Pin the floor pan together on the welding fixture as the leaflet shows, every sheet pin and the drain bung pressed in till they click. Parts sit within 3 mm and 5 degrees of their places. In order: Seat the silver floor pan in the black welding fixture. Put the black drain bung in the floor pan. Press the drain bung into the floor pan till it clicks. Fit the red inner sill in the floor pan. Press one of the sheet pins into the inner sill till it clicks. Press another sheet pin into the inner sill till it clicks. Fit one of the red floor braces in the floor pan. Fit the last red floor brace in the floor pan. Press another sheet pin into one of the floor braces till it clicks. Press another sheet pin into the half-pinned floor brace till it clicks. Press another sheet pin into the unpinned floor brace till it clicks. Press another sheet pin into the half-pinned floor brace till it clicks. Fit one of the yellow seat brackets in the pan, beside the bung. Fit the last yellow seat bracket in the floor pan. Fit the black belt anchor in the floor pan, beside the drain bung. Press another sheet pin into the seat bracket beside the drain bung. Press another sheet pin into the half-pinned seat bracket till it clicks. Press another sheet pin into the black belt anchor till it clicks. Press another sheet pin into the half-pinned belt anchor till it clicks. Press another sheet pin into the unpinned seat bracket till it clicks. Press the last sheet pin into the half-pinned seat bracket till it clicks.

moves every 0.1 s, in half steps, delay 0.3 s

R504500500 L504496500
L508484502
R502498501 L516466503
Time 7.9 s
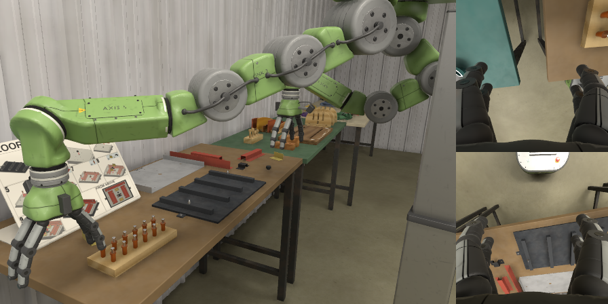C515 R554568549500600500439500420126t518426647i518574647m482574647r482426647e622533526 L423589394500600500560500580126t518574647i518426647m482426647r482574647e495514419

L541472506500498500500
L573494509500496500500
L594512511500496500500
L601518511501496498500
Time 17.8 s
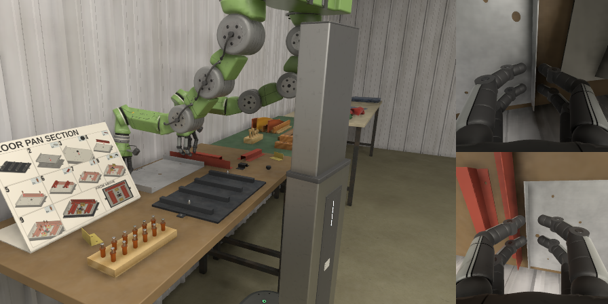C515 R456605641510598518455520413018t518483647i518517647m482517647r482483647e525541609 L393617574490598482454480413015t518516646i518484647m482484647r482516647e465549546

Lt500495500i500505500m500505500r500494500
Lt500501500i500506500m500506500r500500499
Lt500494498i500508497m500508497r500491496
Lt500482490i500524485m500524485r500473485
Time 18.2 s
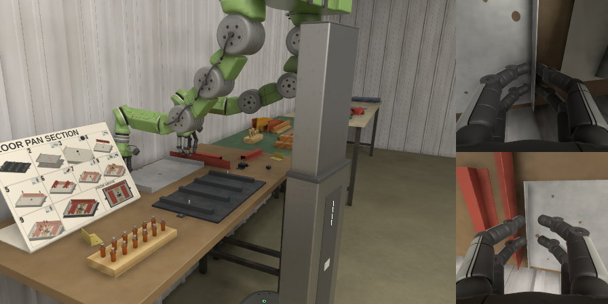C515 R456605641510598518455520413018t518483647i518517647m482517647r482483647e525541609 L393617574490598482454479413004t518510647i518490647m482490647r482511647e465548546

Lt500471482i500536472m500536472r500459472
Lt500469479i500539468m500539468r500456466
Li500538469m500537469r500457466
Lm500537470
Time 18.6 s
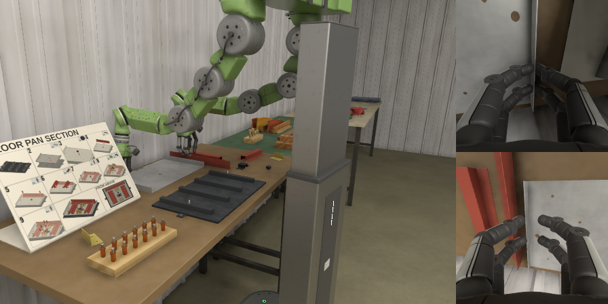C515 R456605641510598518455520413018t518483647i518517647m482517647r482483647e525541609 L393617574490598482454480413000t518508646i518496645m482497645r482508646e465549546

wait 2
L500494496
L496494489
L494494484
L491494481
L490494478
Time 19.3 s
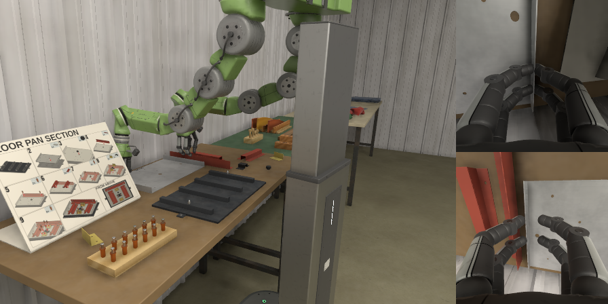C515 R456605641510598518455520413018t518483647i518517647m482517647r482483647e525541609 L393617574491598482454480413000t518507645i518496645m482497644r482507646e465549546

L491494481
L494494489
hold
hold
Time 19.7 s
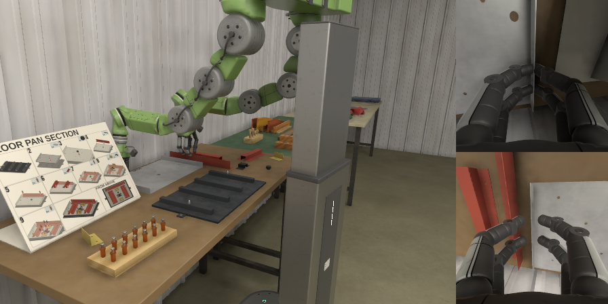C515 R456605641510598518455520413018t518483647i518517647m482517647r482483647e525541609 L391617570491598482454480413000t518507645i518496645m482497644r482507646e465549544

hold
R502522505502500501500
R500544509
R499546506
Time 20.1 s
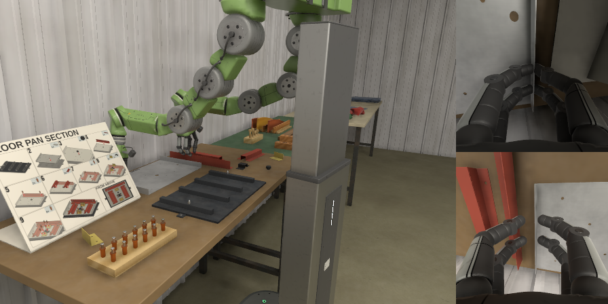C515 R456605641510598518455520413018t518483647i518517647m482517647r482483647e525541609 L390617569491598482454480413000t518507645i518496645m482497644r482507646e464549544

R501534503
R503528499
R505522498
R503510497
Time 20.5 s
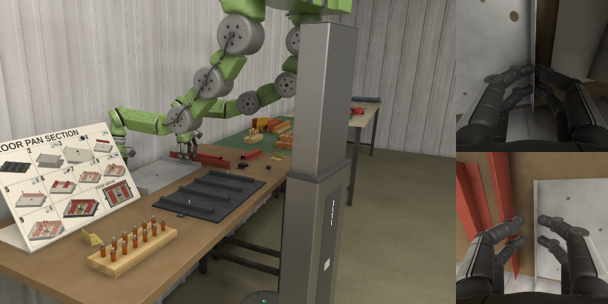C515 R456613642510598518455521413018t518483647i518517647m482517647r482483647e524542610 L390617569491598482454480413000t518507645i518496645m482497644r482507646e464549544

hold
hold
Rt500504500i500497500m500497500r500503500 Li500538470m500537471r500458465
Rt500506500i500494500m500495500r500505500
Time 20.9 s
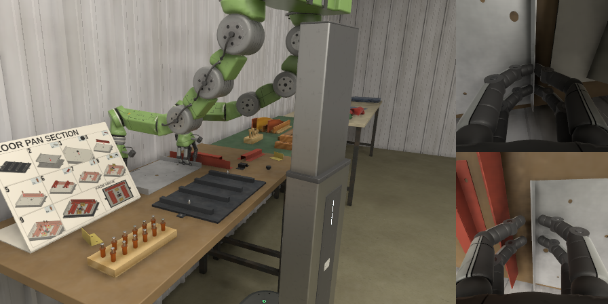C515 R456617642510598518455521413018t518483647i518517647m482517647r482483647e524544610 L390617569491598482454480413000t518507645i518496645m482497644r482507646e464549544

Rt500506500m500495500r500505500
Rt500506500i500494500m500495500r500505500
Rt500506500i500494500m500495500r500505500
Rt500506500i500494500m500494500r500506500
Ri500499500m500494500r500506500
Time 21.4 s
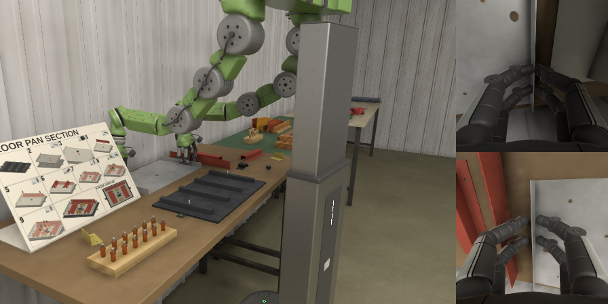C515 R456617642509598519455521413008t518488647i518512647m482513647r482487647e524544610 L390617569491598482454480413000t518507645i518496645m482497644r482507646e464549544

Rt500506497i500489495m500490496r500509496
Rt500518489i500472483m500473484r500525485
Rt500529480i500459469m500460469r500537471
R504498502t500531478i500456465m500457465r500540467
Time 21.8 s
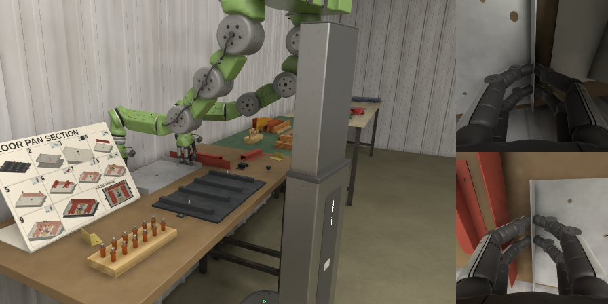C515 R456617642509598518455521413000t518494647i518509648m482509648r482493647e524544610 L390617569491598482454480413000t518507645i518496645m482497644r482507646e464549544

R504494502t500530478i500457466m500458466r500539468 L503492499
R504482502i500458467m500459467 L503480497
R504466502 L503466499
R504458502 L503458499
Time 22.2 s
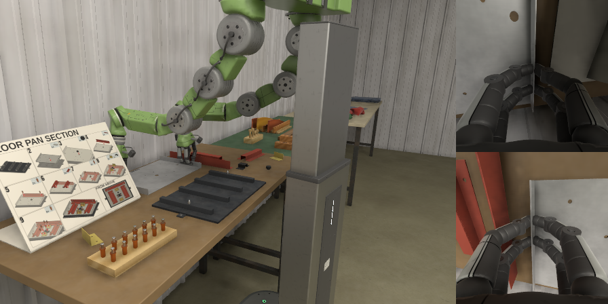C515 R456617642510598518455521413000t518496646i518507646m482506646r482495645e524544610 L390617569491598482454480413000t518507645i518496645m482497644r482507646e464549544

R504460502 L503460497t500470479m500536472r500457464
R504472502 L503472497
hold
hold
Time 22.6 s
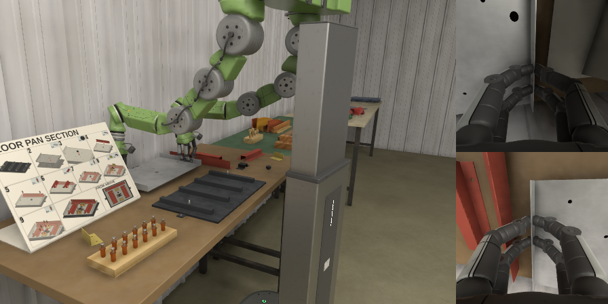C515 R456613642509598518455520413000t518496646i518507646m482506646r482495645e525543610 L390612569490598482454480413000t518507645i518496645m482496644r482507646e465549544

hold
R503466503 L502464501
R508440506500500500500 L508436502497500501500
R527434523500498500500 L536430512497498501500
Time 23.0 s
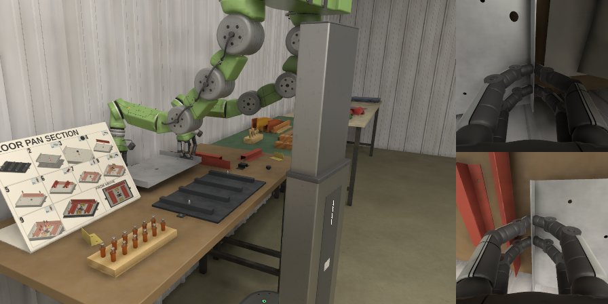C515 R456610642509598518455520413000t518496646i518507646m482506646r482496645e525542610 L390610569491598482454480413000t518506645i518496645m482496644r482507646e465549544

R550448543500494500500 L571444522496492498500
R561468564500486500500 L599466528498484499500
R558484575501478498500 L615484527498478499500
R542492572501474498500 L615496518498474499500i500537471m500536473
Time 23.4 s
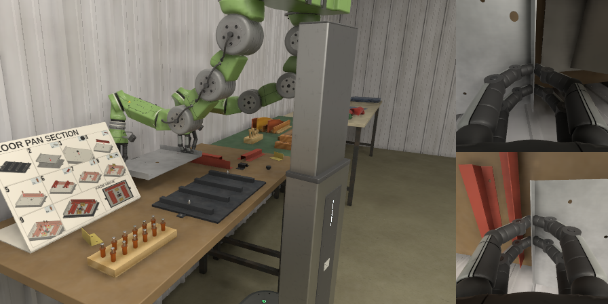C515 R459601645509598517457520412000t518496646i518507646m482506646r482496645e529541611 L395600571491598481456479413000t518506645i518496645m482497644r482507646e469550545

R523494564503474499500 L603496510498472499500
R512492554503474499500 L595498504499472497500
R505490546503472499500 L590498502499472497500
R500492542503472499500 L588498501499472497500
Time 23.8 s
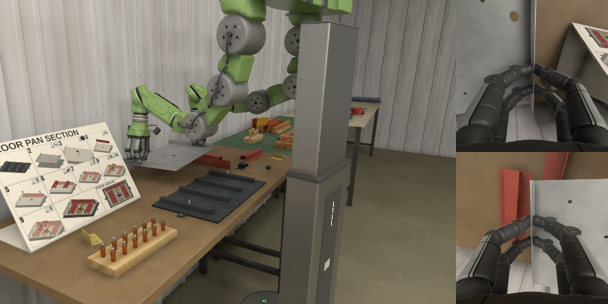C515 R468598658507598518470519407000t518496646i518507646m482506646r482495645e534542614 L415597576493598480469479407000t518506645i518496645m482496644r482507646e479554543

R498494539502474501500 L587496503498472499500
R495492535502474501500 L586496505498472499500
R492494532502472501500 L583496506500472500500
R487494527502472501500 L581498507501472498500
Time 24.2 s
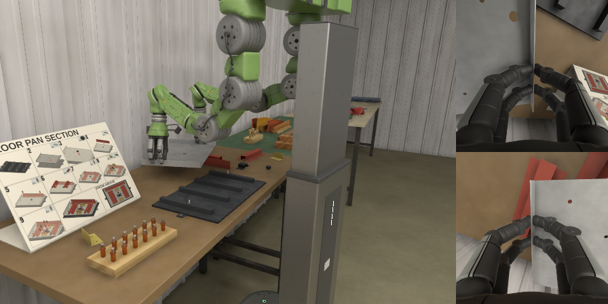C515 R469598669503598519490519402000t518496646i518507646m482506646r482496645e534541618 L435597577498598479489479403000t518506645i518496645m482496645r482507646e490554539

R487494523502474501500 L580498508499472497500
R484492519502474501500 L580498508499472497500
R482492516502472501500 L581494511500472500500
R483492514502472501500 L579492515500472500500
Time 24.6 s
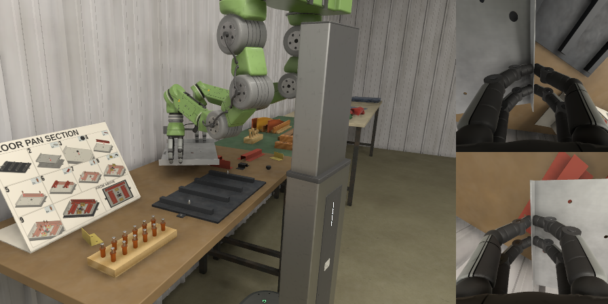C515 R467598676499598519511519402000t518496646i518507646m482506646r482496645e533539622 L452597580502598479509479403000t518506645i518496645m482496645r482507646e499550534

R482494509502474501500 L578494516499472497500
R481494507502474501500 L576496517499472497500
R480494504502474501500 L573498518501472498500
R486494502502478501500 L562496518501476498500
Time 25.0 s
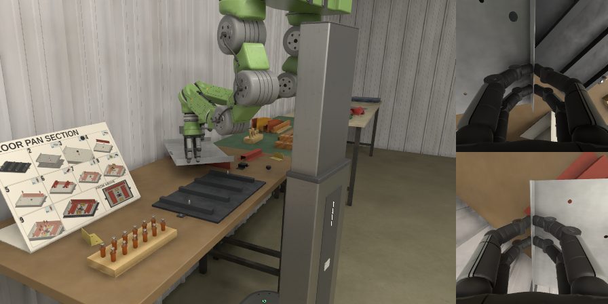C515 R463598680495598518531519407000t518496646i518507646m482506646r482496645e530537625 L469597583506598480530479407000t518506645i518496645m482496645r482507646e504546529

R489492499501482503500 L549496514501482498500
R494494499 L528496506
R499494497502498501500 L511496501500498500500r500457463
L503496497
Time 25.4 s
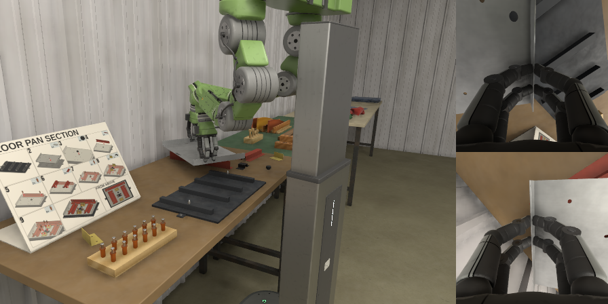C515 R458598682492598517549519415000t518496646i518506646m482506646r482496645e528536627 L483597587511598482548479415000t518506645i518496645m482496645r482507646e507543528

hold
B499500501
Rt500530478i500459468r500538470 B494500508
B484501520
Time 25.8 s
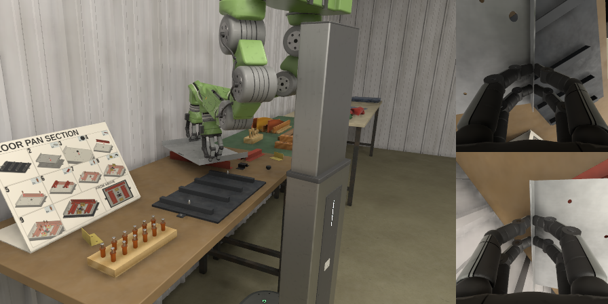C515 R457598682490598517553519417000t518496646i518506646m482506646r482496645e527536627 L487597589511598482551479417000t518506645i518496645m482496645r482507646e507542528

B473501535
B462501548
B454501559
B447501567
